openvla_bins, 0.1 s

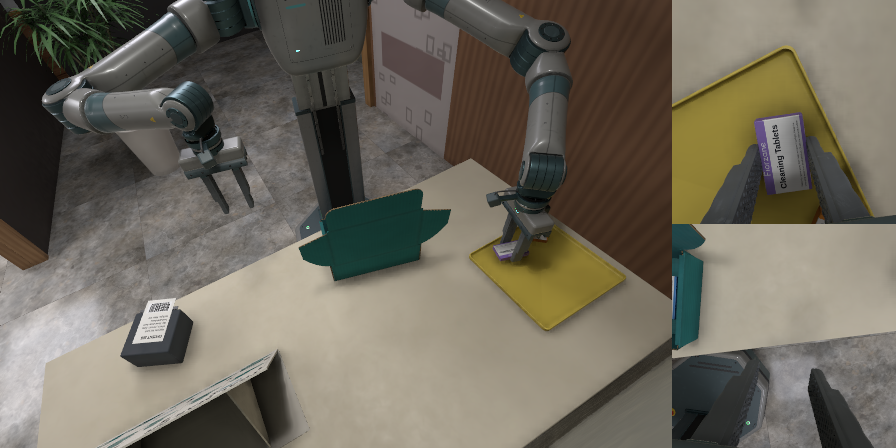R -237 -47 817, 14 65 75, -97 24 -3, 50. L 456 65 882, 14 66 74, -16 -72 67, 44. Base. Camera 790, -14 -66 -74

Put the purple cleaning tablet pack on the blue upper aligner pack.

128 128 128 128 128 128 99 127 124 125 128 128 128 67 128 128 128
